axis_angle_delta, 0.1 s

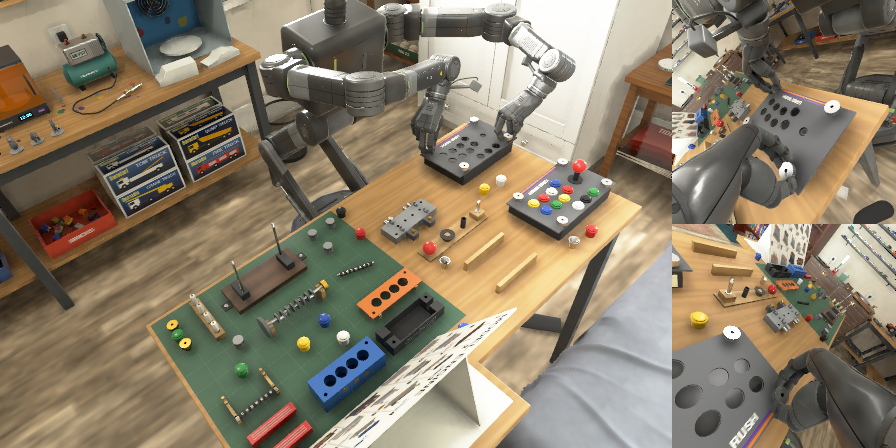R 415 24 864, 1 1 -100, 31 -95 -1, 17, tips 14 30 124, 24 61 125, 6 63 125, -10 43 56, -22 42 51. L 537 219 865, 0 0 -100, 36 93 0, 17, tips 14 -30 124, 24 -62 125, 5 -63 125, -10 -43 56, -22 -42 51. Base. Camera 1192 -867 1735, -59 40 -70, 64 77 -10

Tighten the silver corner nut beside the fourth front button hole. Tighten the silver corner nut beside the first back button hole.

right position: -0.1 -0.1 0.0; rotation: -0.03 0.04 -1.00 9.2; gripper: 0.2; thumb: 0.4 1.7 -0.5; index: -0.1 -0.6 -0.2; middle: 0.0 -0.8 -0.3; ring: 0.0 0.0 0.0; little: 0.0 0.0 0.0
left position: 0.0 0.0 0.0; rotation: 0.02 0.01 -1.00 9.5; gripper: 0.2; thumb: 0.1 -1.6 -0.5; index: -0.1 0.9 -0.3; middle: 0.0 0.7 -0.3; ring: 0.0 0.0 0.0; little: 0.0 0.0 0.0
base: 0.0 0.0 0.0
